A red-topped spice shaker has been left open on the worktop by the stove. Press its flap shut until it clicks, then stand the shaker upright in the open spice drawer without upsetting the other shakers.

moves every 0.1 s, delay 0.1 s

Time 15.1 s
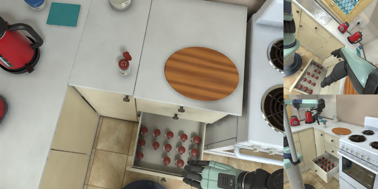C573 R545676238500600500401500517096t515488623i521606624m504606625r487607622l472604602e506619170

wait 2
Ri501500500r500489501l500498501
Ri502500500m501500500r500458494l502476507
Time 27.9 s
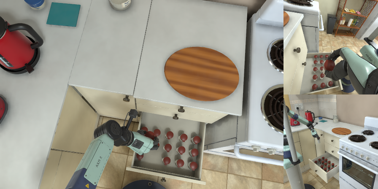C573 R507750277526591532578500437036t515521624i524572625m506573625r490543556l478542551e448645204

R507560482500516501500e485541532
R506561483500515501500e481547530
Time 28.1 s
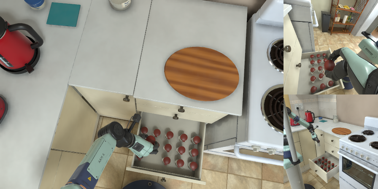C573 R508763272530591528568500427036t515521624i524572625m506573625r490543556l478542551e444655213

R506560483499514500500e478554527
R506560483499514500500e479557524
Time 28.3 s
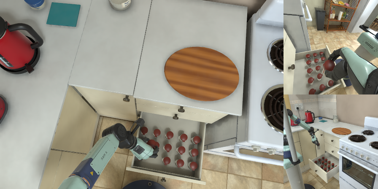C573 R509772270532591526563500422036t515521624i524572625m506573625r490543556l478542551e442660216

R507560483500513500500e483557522
R507560482500512501500e487557520
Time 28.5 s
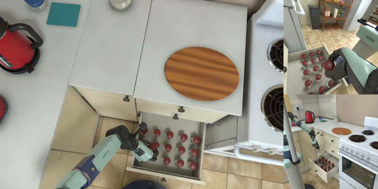C573 R511786266535591522554500416036t515521624i524572625m506573625r490543556l478542551e436676223

R507558483500510501500e491554517
R507555484500509501500
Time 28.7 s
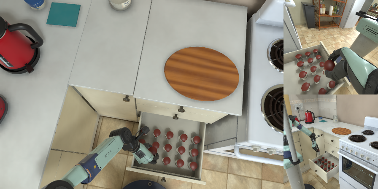C573 R512797263536591519547500412036t515521624i524572625m506573625r490543556l478542551e434686226

R506547486
R504537489
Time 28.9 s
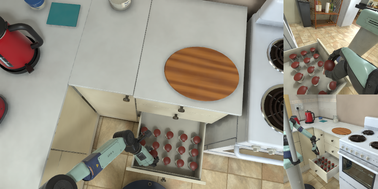C573 R514807260537591517543500410036t515521624i524572625m506573625r490543556l478542551e434694229

R502523493
R501512496
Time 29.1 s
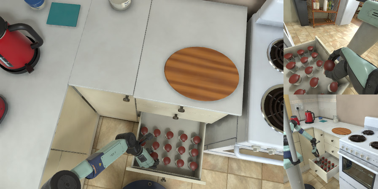C573 R514812258537591517542500409036t515521624i524572625m506573625r490543556l478542551e434696229

R500504499
R500501500
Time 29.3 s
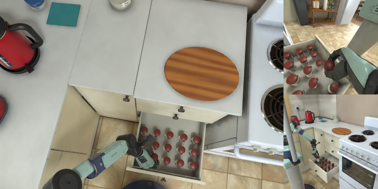C573 R514815257537591517542500409036t515521624i524572625m506573625r490543556l478542551e434698230

hold
hold
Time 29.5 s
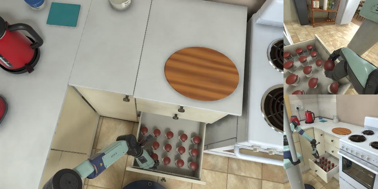C573 R514815257537591517542500409036t515521624i524572625m506573625r490543556l478542551e434698230

R501511501e498514501
R502523502e496528501
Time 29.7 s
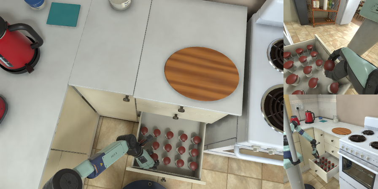C573 R514816257537591517542500409036t515521624i524572625m506573625r490543556l478542551e434699230

R502539502
R501548502
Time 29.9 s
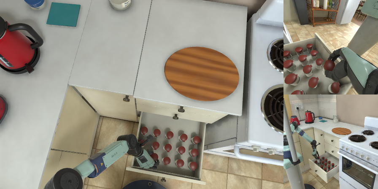C573 R515821258537591517542500409036t515521624i524572625m506573625r490543556l478542551e434703230

R500551501
R500548500
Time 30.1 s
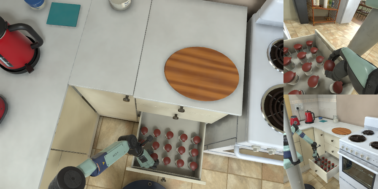C573 R515832258537591517542500409036t515521624i524572625m506573625r490543556l478542551e435715232

R500539500
R500530500
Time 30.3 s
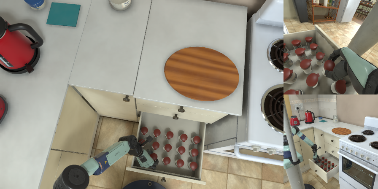C573 R515840258537591517542500409036t515521624i524572625m506573625r490543556l478542551e436721233

R500521500
R500516500
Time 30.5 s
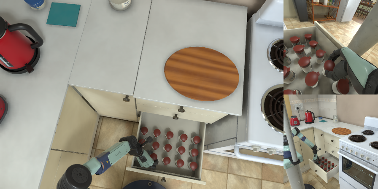C573 R515845258537591517542500409036t515521624i524572625m506573625r490543556l478542551e437725233

R500512500
R500509500
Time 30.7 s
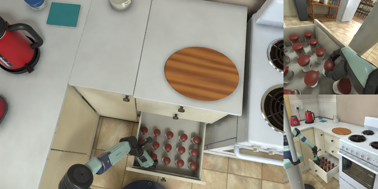C573 R515847258537591517542500409036t515521624i524572625m506573625r490543556l478542551e438727233

hold
hold
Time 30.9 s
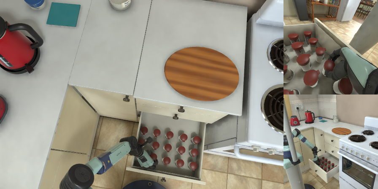C573 R515848258537591517542500409036t515521624i524572625m506573625r490543556l478542551e438728233

hold
R499500500
R499501500
R500503500
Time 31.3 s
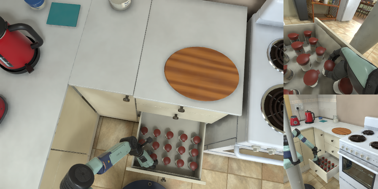C573 R515848258537591517542500409036t515521624i524572625m506573625r490543556l478542551e438728233

R500504500
R500504500
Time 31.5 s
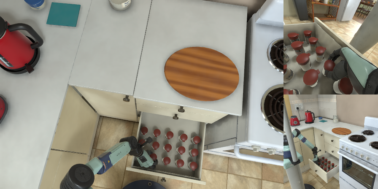C573 R515849258537591517542500409036t516522624i524572625m506573625r490543556l478542551e438729233

R499499500
R500499500
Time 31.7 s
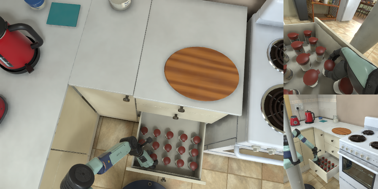C573 R515849258537591517542500409036t516522624i524572626m506573625r490543556l478542551e438729233

hold
hold
